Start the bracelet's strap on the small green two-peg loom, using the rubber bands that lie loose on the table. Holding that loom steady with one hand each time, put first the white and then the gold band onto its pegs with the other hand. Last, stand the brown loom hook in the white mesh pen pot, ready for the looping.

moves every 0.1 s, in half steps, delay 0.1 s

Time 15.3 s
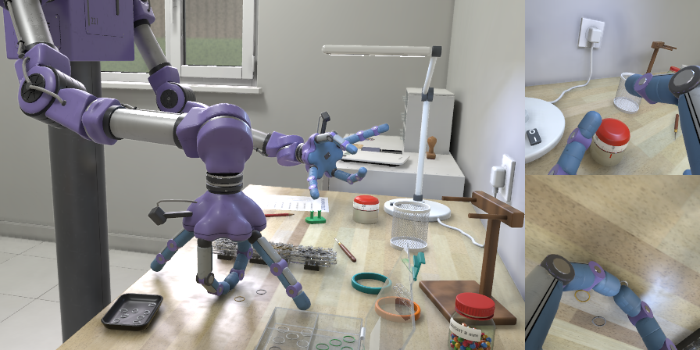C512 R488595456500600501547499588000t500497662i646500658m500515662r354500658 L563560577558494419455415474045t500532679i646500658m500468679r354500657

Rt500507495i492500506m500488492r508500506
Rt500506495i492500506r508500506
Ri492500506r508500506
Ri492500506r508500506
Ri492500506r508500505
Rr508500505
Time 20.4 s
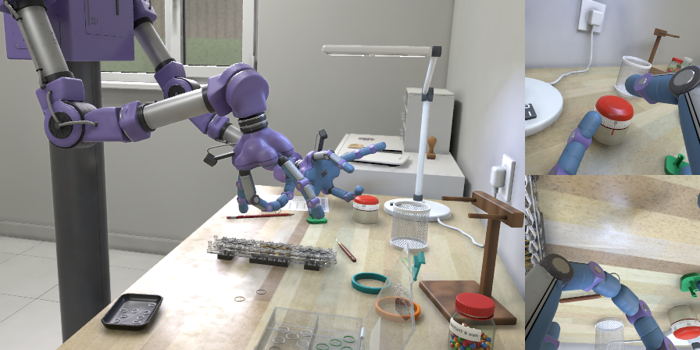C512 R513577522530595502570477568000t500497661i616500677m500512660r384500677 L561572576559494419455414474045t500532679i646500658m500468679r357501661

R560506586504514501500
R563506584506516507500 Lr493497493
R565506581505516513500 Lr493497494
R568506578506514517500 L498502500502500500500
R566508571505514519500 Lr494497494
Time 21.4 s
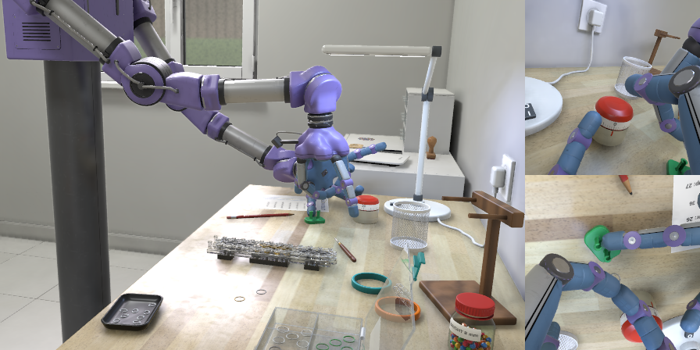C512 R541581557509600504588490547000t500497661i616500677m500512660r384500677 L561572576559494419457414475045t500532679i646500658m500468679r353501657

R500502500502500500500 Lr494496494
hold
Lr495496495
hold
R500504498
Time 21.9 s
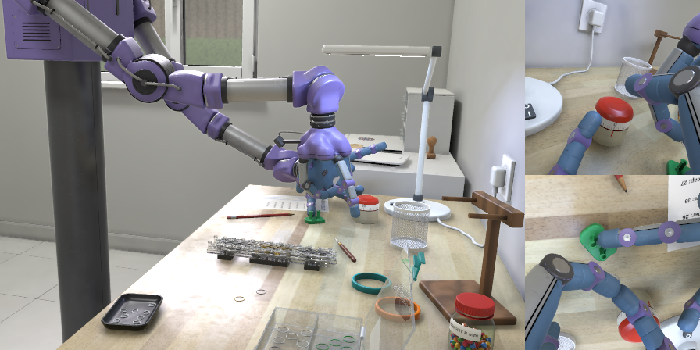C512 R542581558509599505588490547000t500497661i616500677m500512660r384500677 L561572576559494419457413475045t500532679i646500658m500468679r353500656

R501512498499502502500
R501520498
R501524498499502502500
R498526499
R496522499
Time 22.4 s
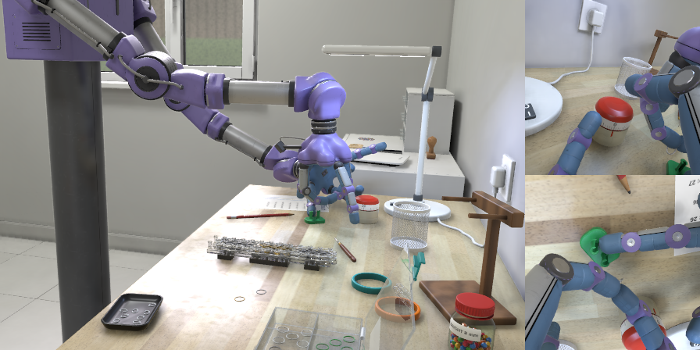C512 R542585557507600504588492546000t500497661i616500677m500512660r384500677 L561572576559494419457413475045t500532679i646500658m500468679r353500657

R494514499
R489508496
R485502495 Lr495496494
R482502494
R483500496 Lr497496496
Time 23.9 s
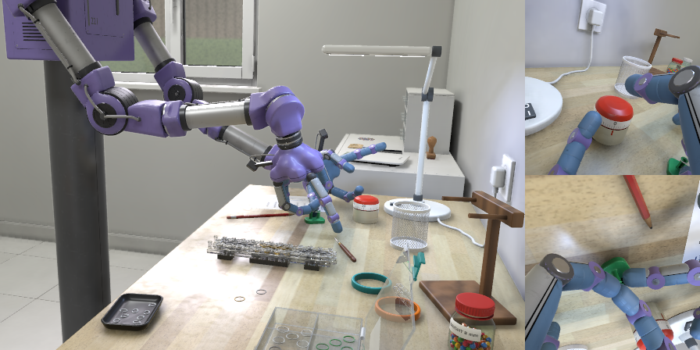C512 R531589554532593516583464543000t500497661i616500677m501512661r384500677 L561572576559494419456414475045t500532679i646500658m500468679r357500660

R493506498517500469500 Lr492498489
R496506499514500474500 Lr491498488
R497504503508500484500 Lr490498487
R497502505 Lr490498487
R498502507 Lr490497487
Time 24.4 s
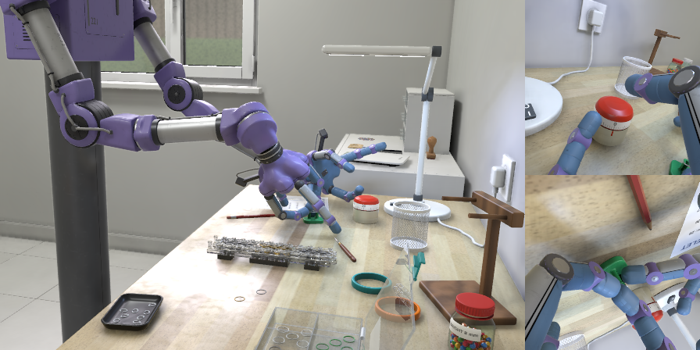C512 R531589554550582526573443538000t500497661i616500677m501512660r384500677 L561572576559494419456414475045t500532679i646500658m500468679r354501658

Rt500506495 Lr490497487
R499502504t500503497i502500499m499493496r498500499 Lr490497487
Ri504500498m499494496r495500498 Lr490497487
Rt500504497i505500497m499493495 Lr490497486
Ri504500498m499492495r496500498 Lr490497486
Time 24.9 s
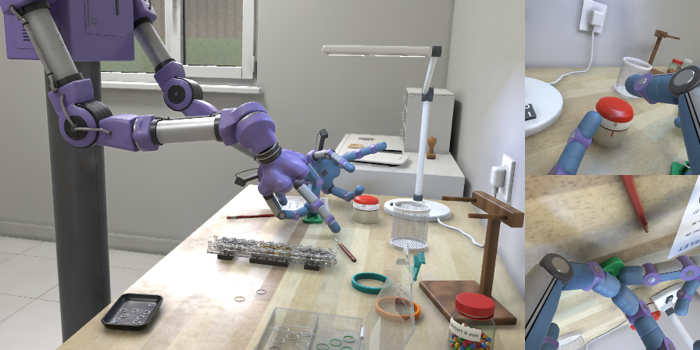C512 R530589555551582526573443538000t500497661i618500676m501512660r381500676 L561572576559494419457414475045t500532679i646500658m500468679r352501656

Rt500505496i502500499m499492494r499500499 Lr490497486
Ri500500501m499491494 Lr490497486
Rt500506495i498500501m499490493r502500501 Lr490496486
Ri496500502r503500502 Lr490496486
Rr504500502 L496506501r490496486
Ri497500501 Lr491496487
Rr502500501 Lr491497487
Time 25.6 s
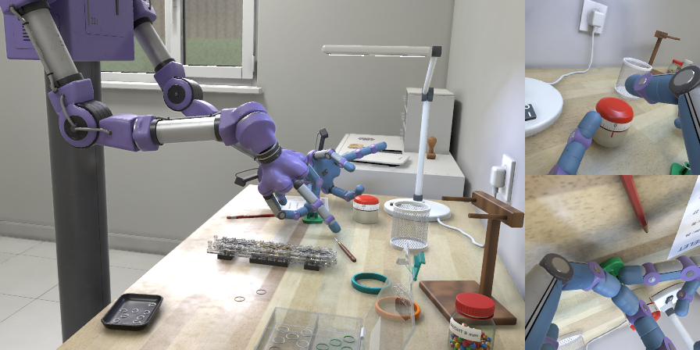C512 R530589555550582526573443538000t500497661i618500676m501511660r382500676 L561571576559494420457413475045t500532679i646500658m500468679r350500654

Lr491496487
Lr491496487
Rr501500500 Lr491496487
R502500500 L498510500r491496487
R500498500 L498512499r491496487
R500498500500504500500 L498514499r491496487
R500498500500506500500 L496516499r491495487
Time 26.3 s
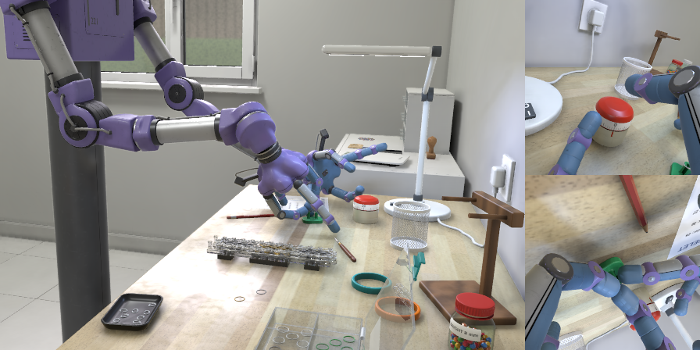C512 R530589555550582526573443538000t500497661i616500677m501511661r385500677 L562572576559494419458413476045t500532679i646500658m500468679r350501654

R501500498500510500500t500505496m499492494r499500500 Lr491495487
R500500498500514500500i501500500m499491494r498500499 Lr491494487
R498502499501516498500t500506495m499490493 Lr491493487
R498502499501518496500 Lr491493487
R495502497501518496500t500507494i499500500r501500501 Lr491492487
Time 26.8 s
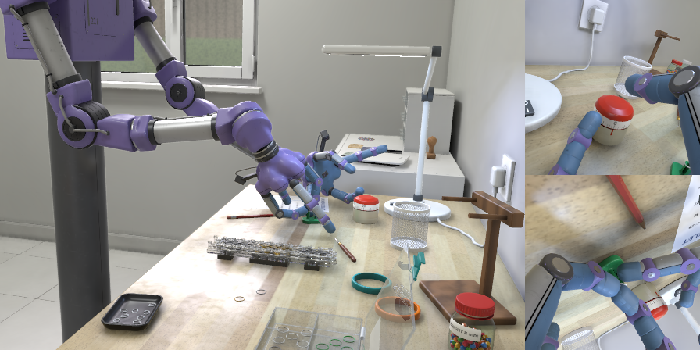C512 R530589554554582521576442529000t500497661i617500676m501511661r383500676 L562573575559494419459412476045t500532679i646500658m500468679r350502654

R496502499501514496500t500506495 Lr491492487
R496504499501510496500r500500501 Lr491492487
R496504499501506494500t500507494i501500500 Lr491492487
R497502503r501500500 Lr491492487
R497502505i499500500r500500499 Lr491491487
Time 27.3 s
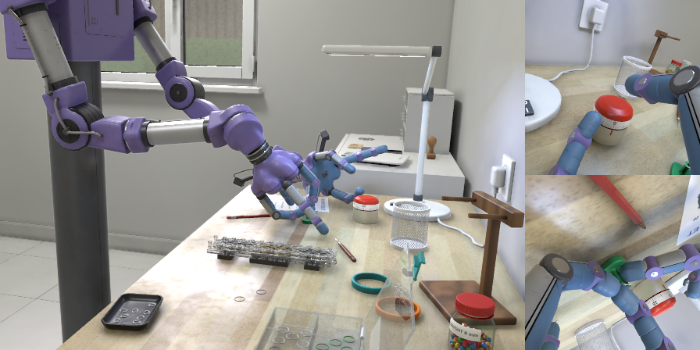C512 R529589554559579516576439521000t500497661i617500676m501511661r383500677 L562573575559494419459412477045t500532679i646500658m500468679r350502654

R499502506r501500500 Lr491491487
R499502506 Lr491491487
Lr491491487
Lr491492487
Lr491492487
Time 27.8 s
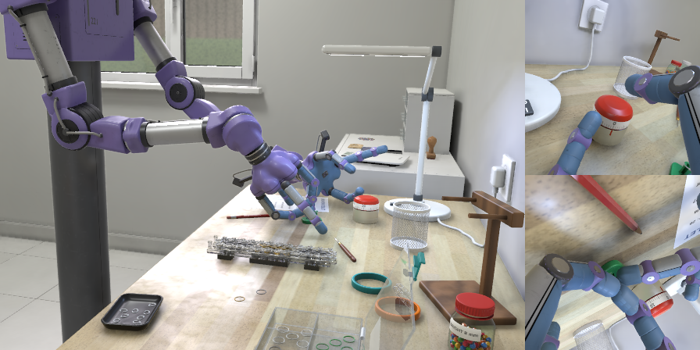C512 R529590555560579516576438521000t500497661i615500677m501511661r384500677 L562573575559494419459412477045t500532679i646500658m500468679r350500654

Lr491492487
Lr491492487
R500500500500500502500t500505496i504500499m499491494r496500498 Lr491492487
R500498500499500506500t500497499i516500492m499497498r484500492 Lr491491487
R500498500499500506500t500490501i524500486m499503501r483500491 Lr491491487
R500498500499500506500t500489501i521500487m499505502r480500487 Lr491491487
R500500500499500504500t500491502i516500488r486500490 Lr491492487
R502496500499500504500t500496501r488500491 Lr491492487
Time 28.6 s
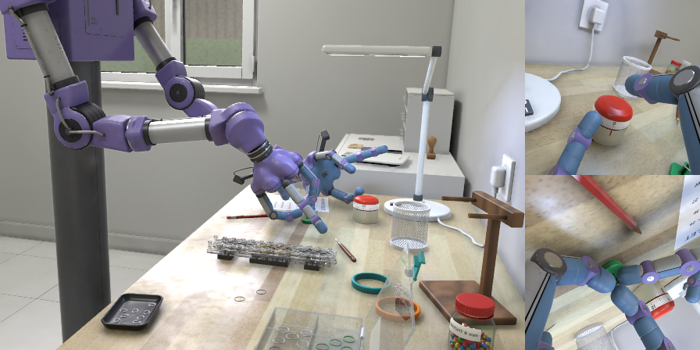C512 R528589555556581516578441521005t500488662i638500664m500513661r366500667 L562573575559494419459412477045t500532679i646500658m500468679r350500654

R500494498r493500494 Lr491492487
R500490498 Lr491492487
R498482492499494502500 Lr491492487
R499472486499484504500 Lr491492487
R493472471497480505500 Lr491492487
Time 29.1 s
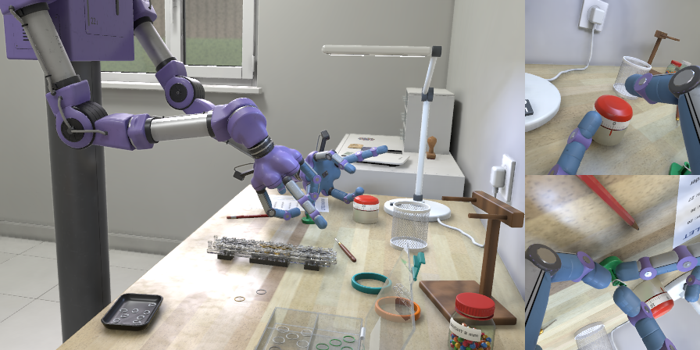C512 R528587555554583516579444523012t500484663i646500658m500516662r354500657 L562573575559494419459412477045t500532679i646500658m500468679r350500654

R483484457497482505500 Lr491492487
R471490441496482507500 Lr491492487
R463492424492478508500 Lr491492487
R459490413490474511500 Lr491492487
R456490410490472511500 Lr491492487
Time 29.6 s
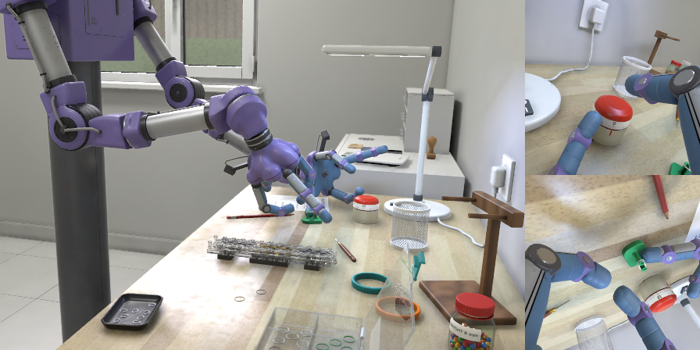C512 R522582542547586521577449539012t500484663i646500658m500516662r354500657 L562573575559494419459412477045t500532679i646500658m500468679r350500654

R454488410490472511500 Lr491492487
R452490413488472511500 Lr491492487
R454490412489472513500 Lr491493487
R454492412489472513500 Lr491493487
R454494410488472511500 Lr491493487
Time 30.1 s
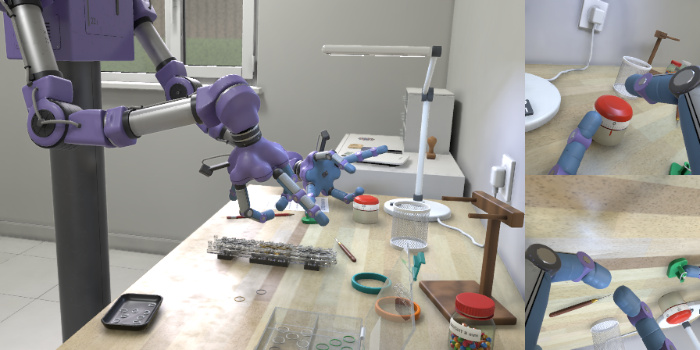C512 R509579519532592522568461562012t500484663i646500658m500516662r354500657 L562573575559494419459412477045t500532679i646500658m500468679r350500654

R456496412486472512500 Lr491492487
R460498411486474512500 Lr491493487
R462500408488474509500 Lr491493487
R465504406488474509500 Lr491493487
R471506406488476509500 Lr491493487
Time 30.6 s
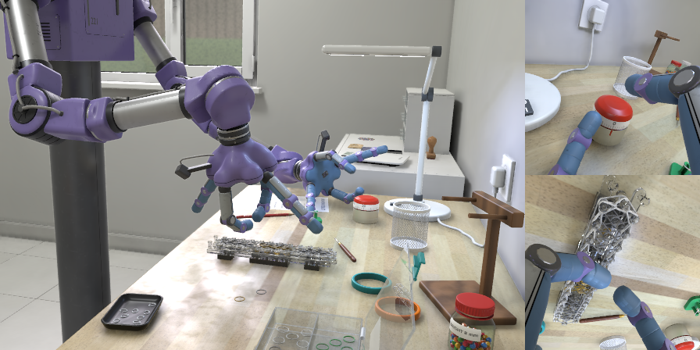C512 R498579495519597518553475581012t500484663i646500658m500516662r354500657 L562573575559494419459412477045t500532679i646500658m500468679r350500654

R480508406488478509500 Lr491493487
R485512403487478507500 Lr491492487
R493514401487478507500 Lr491493487
R499516403485480508500 Lr491493487
R506516406486482510500 Lr491493487
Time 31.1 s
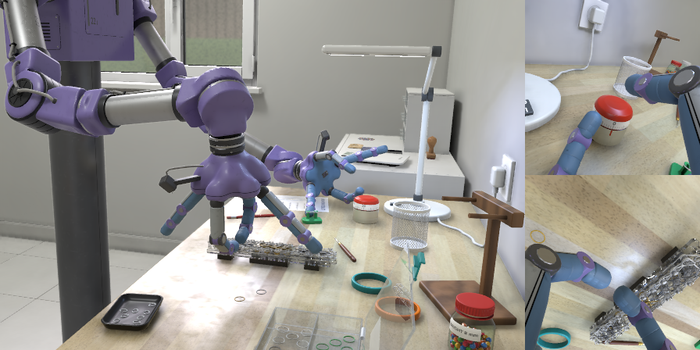C512 R492581469508599511535487593012t500484663i646500658m500516662r354500657 L562573575559494419459412477045t500532679i646500658m500468679r350500654

R510516413486484510500 Lr491492487
R512514429487488507500 Lr491493487
R510512448489490505500 Lr491493487
R507508470492494502500 Lr491493487
Lr491492487
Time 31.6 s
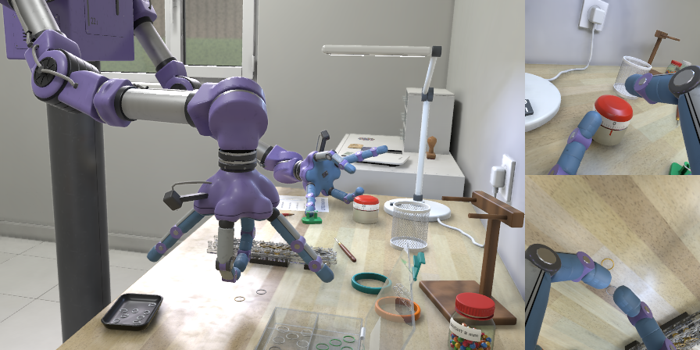C512 R493585449500600503522497598012t500484663i646500658m500516662r354500657 L562573575559494419459412477045t500532679i646500658m500468679r350500654

R501502498 Lr491492487
Lr491493487
Lr491493487
Lr491493487
R502500501 Lr491493487
Lr491493487
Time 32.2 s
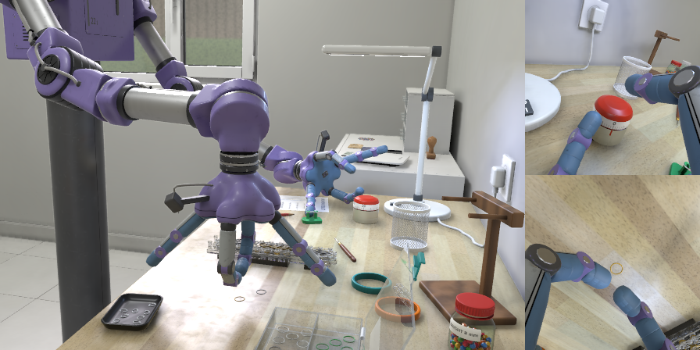C512 R493585447500600501521499598012t500484663i646500658m500516662r354500657 L562573575559494419459412477045t500532679i646500658m500468679r350500654

R504502499 Lr491493487
Lr491493487
Lr491493487
R500500500 Lr491492487
Lr491493487
R500506500 Lr491493487
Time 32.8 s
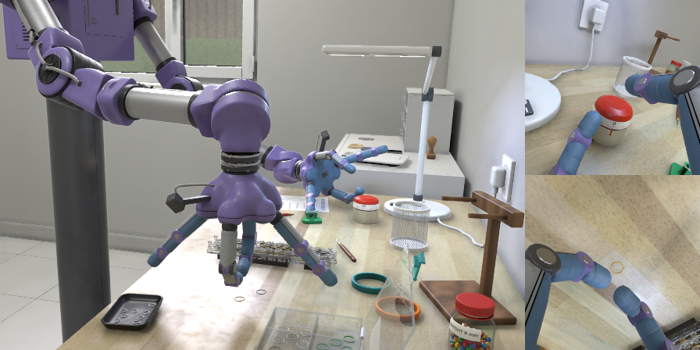C512 R494585447500600501521499598012t500484663i646500658m500516662r354500657 L562573575559494419459412477045t500532679i646500658m500468679r350500654

R500522500 Lr491493487
R500538500 Lr491493487
R500544500 Lr491493487
R500538500 Lr491493487
R500526500 Lr491492487
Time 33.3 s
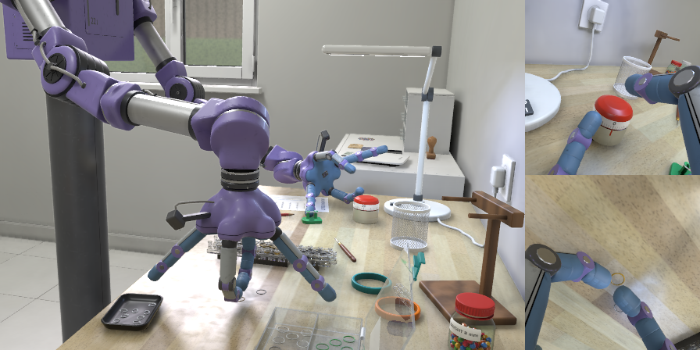C512 R494593447500600501521499598012t500484663i646500658m500516662r354500657 L562573575559494419459412477045t500532679i646500658m500468679r350500654

R500514500 Lr491492487
R500508500 Lr491493487
R500506500 Lr491493487
Lr491493487
Rm500500501 Lr491493487
Lr491493487
Lr491493487
Rt500500501m500500501 Lr491493487
Rt500504501m500496501 Lr491493487
Lr491493487
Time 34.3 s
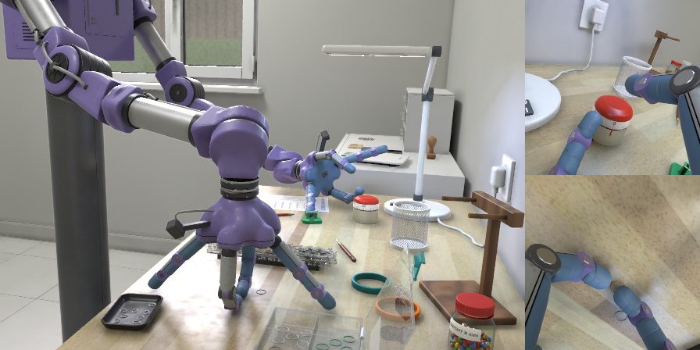C512 R494595447500600501521499598011t500485662i646500658m500515662r354500657 L561573575559494419459412477045t500532679i646500658m500468679r350500654

Rt500505500m500501500 Lr491493487
Rt500505500 Lr491493487
Rt500505500 Lr491493487
Rt500504501m500501501 Lr491493487
Rt500504501 Lr491493487
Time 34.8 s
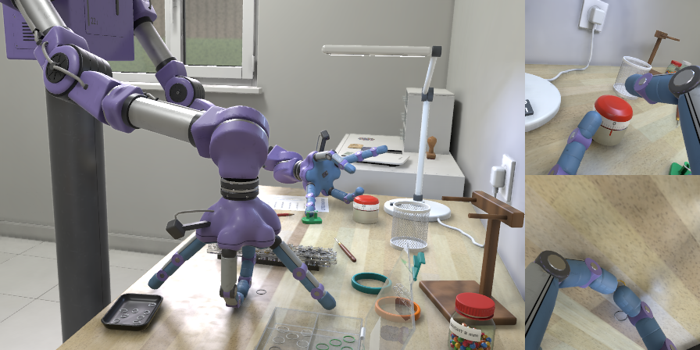C512 R494595447500600501521499598002t500494662i646500658m500515662r354500657 L562573575559494419459412477045t500532679i646500658m500468679r350500654

Rt500504501 Lr491493487
Rt500500499i499500501m500497499r501500501 Lr491493487
Rt500503496i494500505m500491495r504500504 Lr491493487
Rt500506493i493500506m500486491r508500507 Lr491493487
Ri492500506r509500507 Lr491493487
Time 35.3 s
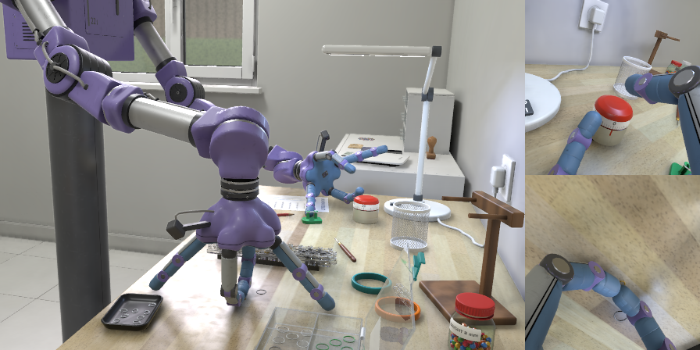C512 R494595447500600501521499598000t500497661i643500660m500513661r356500659 L562573575559494419459412477045t500532679i646500658m500468679r350500653

Ri492500506r509500507 Lr491493487
Ri492500506r508500506 Lr491493487
Ri492500506r508500506 Lr491493487
Lr491493487
R500502500i492500506r508500506 Lr491493487
R500500500 Lr491493487
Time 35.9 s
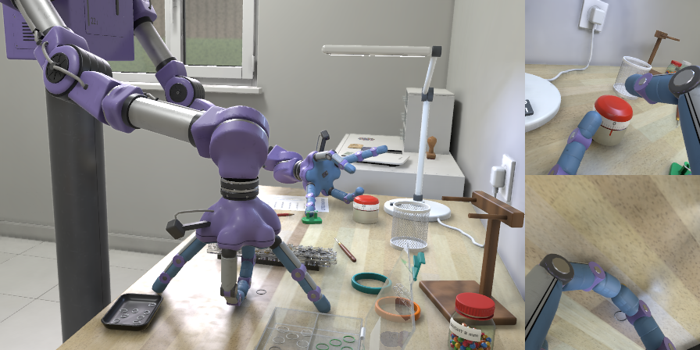C512 R494595447500600500521500598000t500498661i639500664m500512661r362500664 L562573575559494419459412477045t500532679i646500658m500468679r350500654

R500494500i492500506r508500506 Lr491492487
R498488500i492500506r508500506 Lr491493487
R498482500i492500505r506500504 Lr491493487
R500474500i493500504 Lr491493487
R500468498 Lr491493487
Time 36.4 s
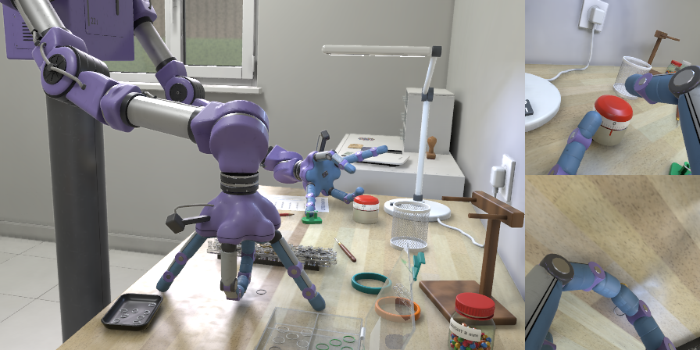C512 R494592447500600500521500598000t500497661i630500670m500512661r371500671 L562573575559494419459412477045t500532679i646500658m500468679r350500654

R501466498i494500503 Lr491493487
R502474500i494500503 Lr491493487
Ri494500503 Lr491493487
Ri495500502 Lr491492487
Ri496500502 Lr491492487
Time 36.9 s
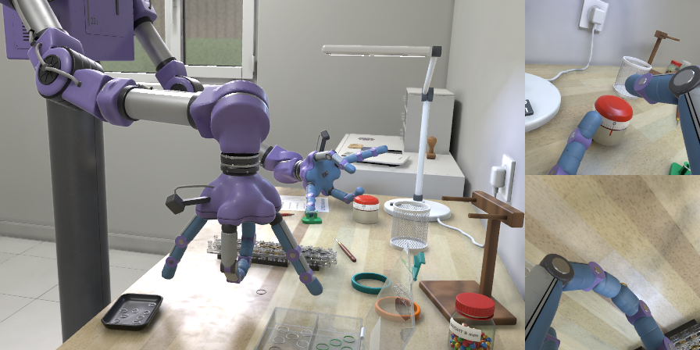C512 R494586447500600500521500598000t500498661i620500675m500512661r375500674 L562573575559494419459412477045t500532679i646500658m500468679r350500653

R500500500i497500501 Lr491493487
Lr491493487
Lr491493487
Lr491493487
Lr491493487
Lr491493487
Lr491493487
Lr491493487
Lr491493487
Lr491493487
Lr491493487
Lr491493487
Lr491492487
Lr491492487
Lr491493487
Lr491493487
Lr491493487
Lr491493487
Lr491493487
Lr491493487
R501510498t500509492m500485488 Lr491493487
R501528496t500510491m500483486 Lr491493487
R499540494 Lr491493487
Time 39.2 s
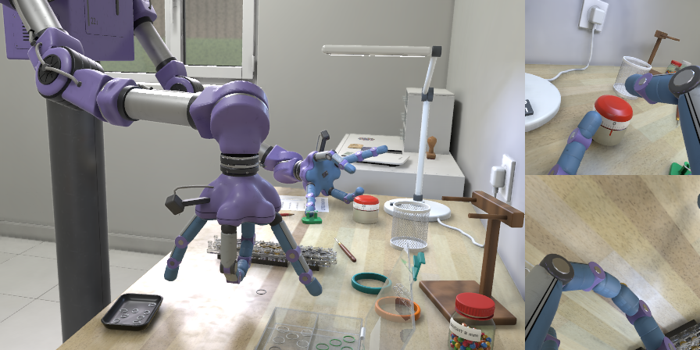C512 R494586447500600501521499598000t500498661i616500677m500512661r375500674 L562573575559494419459412477045t500532679i646500658m500468679r350500654

R499540496 Lr491492487
R500532498t500508492i502500499m500484487r495500496 Lr491492487
Rt500501496i506500497m500491493r490500493 Lr491493487
Rt500491501i513499493m500500499r484500488 Lr491493487
Rt500489502i518499489m500504502r479500484 Lr491493487
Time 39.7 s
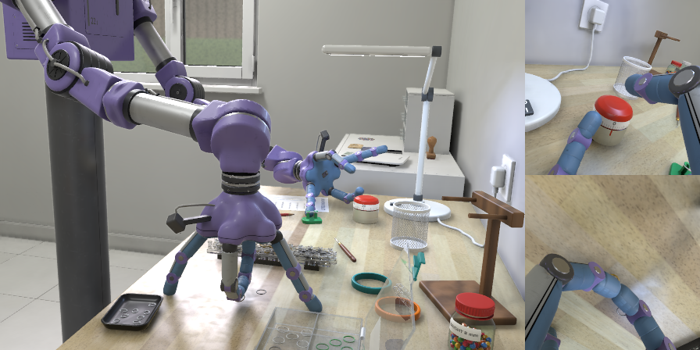C512 R494593446500600501521499598000t500497660i619501675m500511661r375500674 L561573575559494420459412477045t500532679i646500658m500468679r350500653

Rt500488503i520499488m500506503r482500485 Lr491493487
R498506499t500494502i515500489 Lr491492487
Ri512500490r493500493 Lr491493487
Ri508500494r497500497 Lr491493487
Ri504500497 Lr491493487
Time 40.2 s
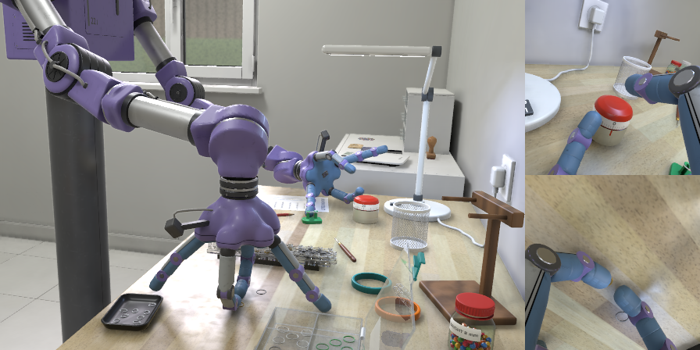C512 R493595446500600501521499598012t500484663i642500660m500516662r359500662 L562573575559494419459412477045t500532679i646500658m500468679r350500653

R502496500r497500497 Lr491493487
R502494500r494500494 Lr491492487
R500494500 Lr491492487
R500496500 Lr491493487
Lr491493487
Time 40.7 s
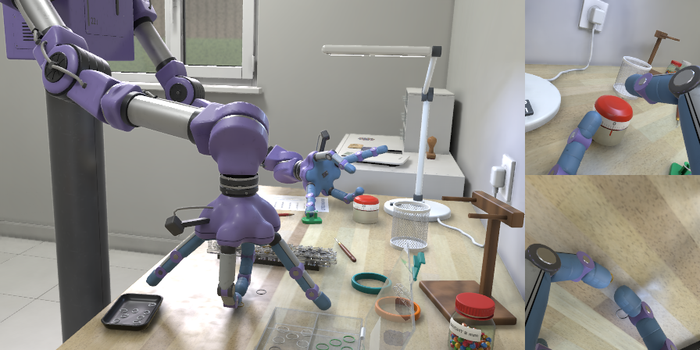C512 R493594446500600500521500598013t500484663i647500657m500516663r360500663 L562573575559494419459412477045t500532679i646500658m500468679r350500653

Lr491493487
Lr491492487
Lr491492487
Lr491493487
R501494496 Lr491493487
R500488492 Lr491493487
R502486483 Lr491492487
R503492477 Lr491492487
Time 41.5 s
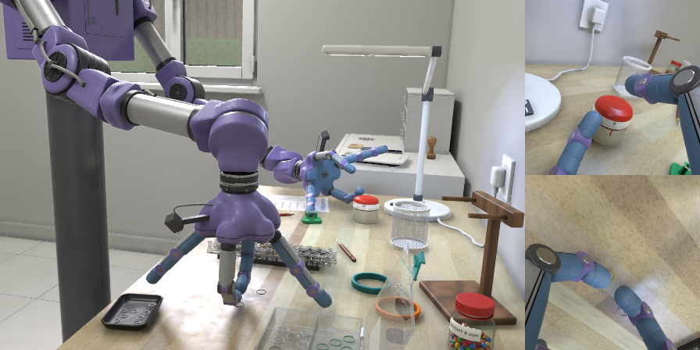C512 R494592445500600501521499598013t500484663i647500657m500516663r360500663 L562573575559494419459412477045t500532679i646500658m500468679r350500653

R502496481 Lr491493487
Lr491493487
Lr491493487
Lr491492487
Lr491492487
R500506500500504500500 Lr491493487
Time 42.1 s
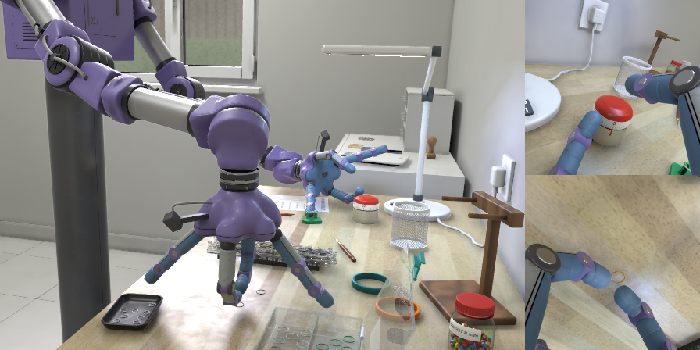C512 R494591442500600501521499598013t500484663i647500657m500516663r360500663 L562573575559494419459412477045t500532679i646500658m500468679r350500653

R498518500500510500500 Lr491493487
R498522500500512500500 Lr491493487
R500518500 Lr491492487
R502512500 Lr491492487
R502510500 Lr491492487
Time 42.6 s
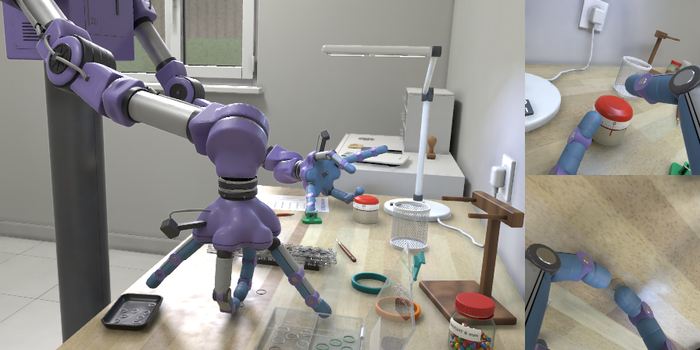C512 R493594442500600501527499596013t500484663i647500657m500516663r360500663 L562573575559494419459412477045t500532679i646500658m500468679r350500653

R500508500 Lr491493487
Lr491493487
R500506500m499500501 Lr491493487
Lr491492487
Lr491493487
Lr491493487
Rm498500501 Lr491493487
Rt500504501m499496501 Lr491492487
Lr491492487
Rt500505500m499501500 Lr491493487
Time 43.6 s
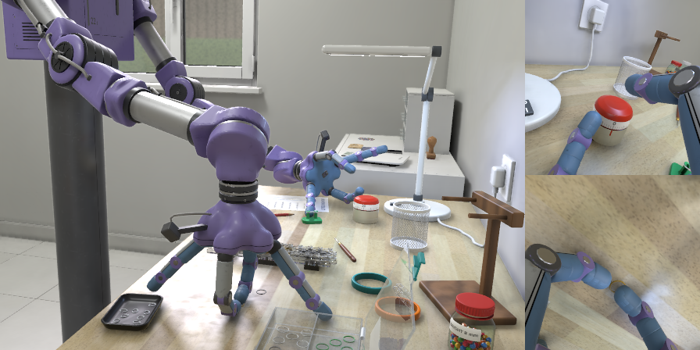C512 R494595442500600501527499596011t500485663i647500657m501515663r360500663 L561573575559494419459412477045t500532679i646500658m500468679r350500653

R498508499t500505500 Lr491493487
Rt500505500 Lr491493487
Rt500504501m499501501 Lr491492487
Rt500504501m499501501 Lr491492487
Rt500504501 Lr491493487
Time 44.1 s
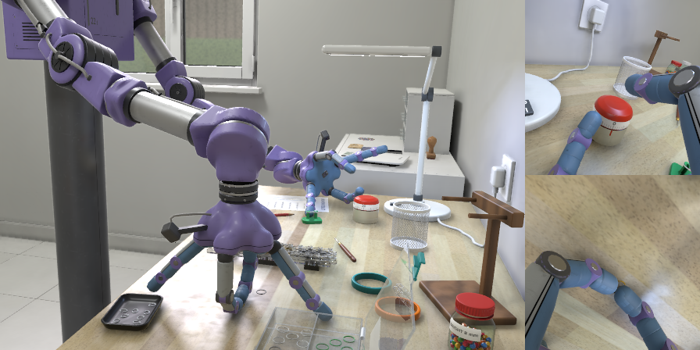C512 R494595442500600501527499596002t500494662i647500657m501516662r360500663 L561573575559494419459412477045t500532679i646500658m500468679r350500653

Rt500500499i499500501m499498499 Lr491493487
Rt500502497i494500505m499493496r497500498 Lr491493487
Rt500505494i493500506m499488492r501500501 Lr491492487
Rt500506494i492500506m499488492r506500504 Lr491492487
Ri492500506r509500507 Lr491493487
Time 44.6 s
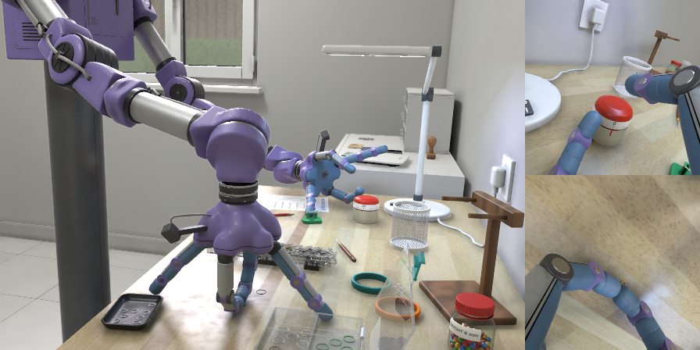C512 R494596442500600501527499596000t500498660i642500661m500512660r358500662 L562573575559494419459412477045t500532679i646500658m500468679r350500653

Ri492500506r508500506 Lr491493487
Ri492500506r508500506 Lr491493487
Lr491493487
Ri492500506r508500506 Lr491492487
R498502500 Lr491492487
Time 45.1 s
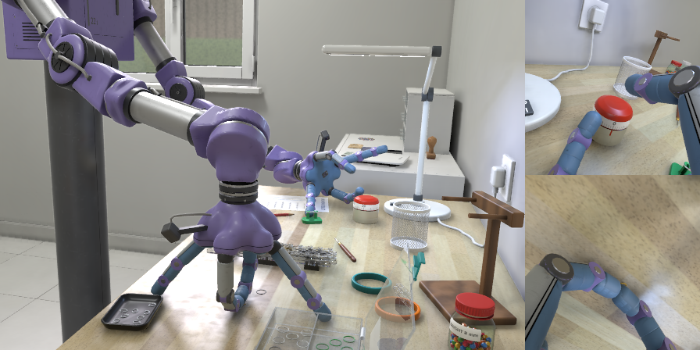C512 R494595442500600500527500596000t500498660i640500663m500512660r361500664 L562573575559494419459412477045t500532679i646500658m500468679r350500653

R498498500 Lr491493487
R498492500i492500506r508500506 Lr491493487
R500486500t500505496i492500505r508500506 Lr491493487
R500478500i492500505 Lr491492487
R500472500i492500505 Lr491492487
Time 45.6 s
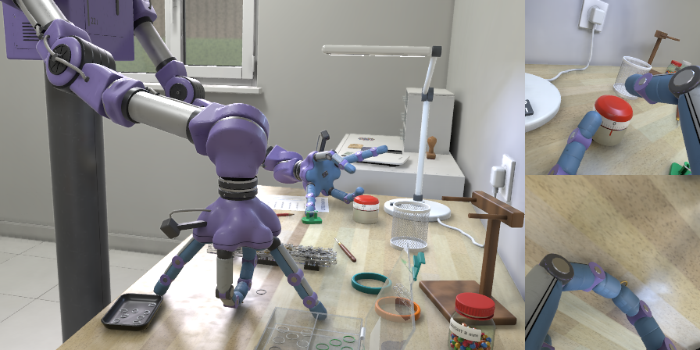C512 R494593442500600500527500596000t500498660i632500668m500512660r368500669 L562573575559494419459412477045t500532679i646500658m500468679r350500653

R500468498i492500505 Lr491492487
R502468500i491500505 Lr491493487
R500478500 Lr491493487
Ri496500502 Lr491493487
Rt500505496i497500501 Lr491493487
